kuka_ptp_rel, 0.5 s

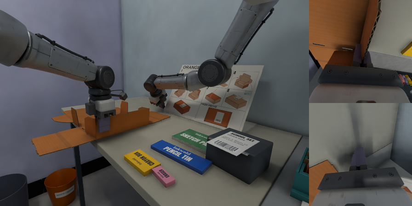R joints 21 -1 -5 63 -35 -80 11, 546 -294 28, 14 -57 -81, -5 -82 57, 0. L joints 46 34 -90 96 49 -70 -21, 409 141 49, 2 -2 -100, -100 0 -2, 3. Torso joints 496. Base. Camera -85 368 260, 70 -67 -23, -69 -72 1

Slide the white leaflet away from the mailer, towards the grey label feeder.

R: PTP_REL {A1 -9.54, A2 0.05, A3 -0.54, A4 13.31, A5 -0.49, A6 -3.28, A7 -2.14}
L: PTP_REL {A1 -0.02, A2 -0.05, A3 -0.01, A4 0.00, A5 -0.02, A6 -0.01, A7 0.05}
L: GRIP(0.0)
